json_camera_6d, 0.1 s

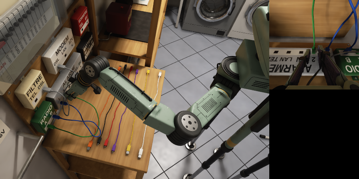R -281 16 864, -61 39 70, -20 77 -60, 23. Base. Camera 873, 6 -61 -79
{"arm": {"position": [-0.281, 0.016, 0.864], "rotation": [0.768, 0.509, 0.388, -0.204, 0.770, -0.605], "gripper": 0.023}, "base": [0.000, 0.000, 0.000]}

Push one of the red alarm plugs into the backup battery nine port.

{"arm": {"position": [-0.275, 0.014, 0.858], "rotation": [0.768, 0.509, 0.389, -0.205, 0.770, -0.605], "gripper": 0.023}, "base": [0.000, 0.000, 0.000]}
